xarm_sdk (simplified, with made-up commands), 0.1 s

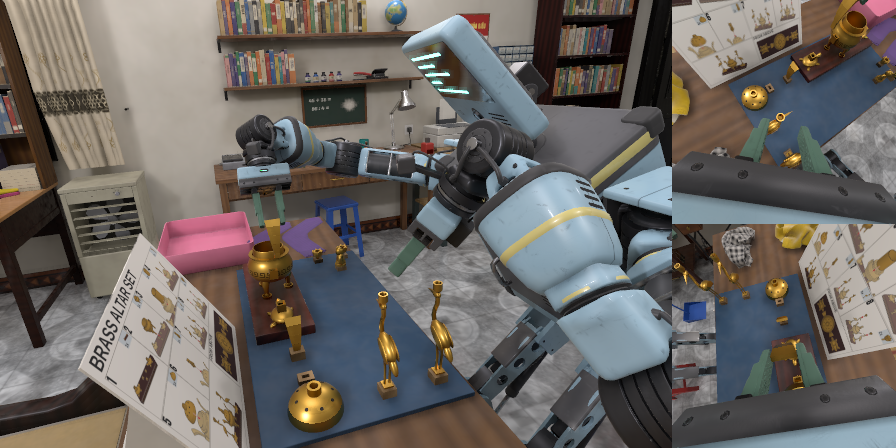R 606 -172 257, 0 59 -81, 100 -1 0, 33. L 446 134 266, 40 -40 -82, -71 -71 0, 40. Base. Camera 695 637 533, -26 -90 -34, -95 29 -5
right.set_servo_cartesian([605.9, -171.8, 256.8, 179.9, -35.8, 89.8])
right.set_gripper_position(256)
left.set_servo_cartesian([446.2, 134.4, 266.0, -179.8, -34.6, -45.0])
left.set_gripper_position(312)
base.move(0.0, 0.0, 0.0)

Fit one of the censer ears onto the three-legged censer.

right.set_servo_cartesian([606.7, -226.8, 276.8, 180.0, -35.8, 89.8])
right.set_gripper_position(0)
left.set_servo_cartesian([446.3, 134.1, 266.2, -179.8, -34.6, -45.0])
base.move(-0.2, -0.1, 0.0)
